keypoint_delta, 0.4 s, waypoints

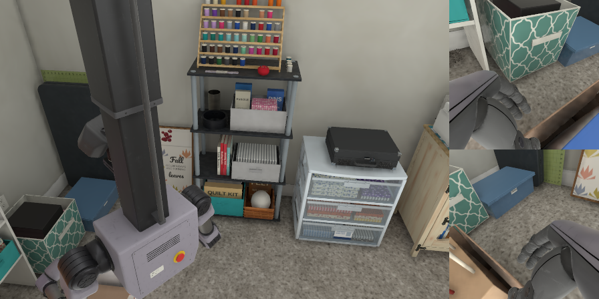R -432 1382 1262, -54 74 -40, -30 27 91, 36, tips 15 21 124, 23 72 126, 5 73 125, -13 73 122, -34 73 110. L -717 1394 1022, 45 78 44, 87 -28 -40, 35, tips 15 -22 124, 23 -72 125, 5 -72 125, -13 -73 121, -33 -73 110. Base. Camera 1679, 1 55 83, 100 -1 0

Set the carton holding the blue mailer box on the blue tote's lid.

R482531494498498498498498498t500500500i500501500m500500500r500500500l500501500 L510529514503500499496502502t499501499i500500500m500500500r500500500l500500500 B500500500
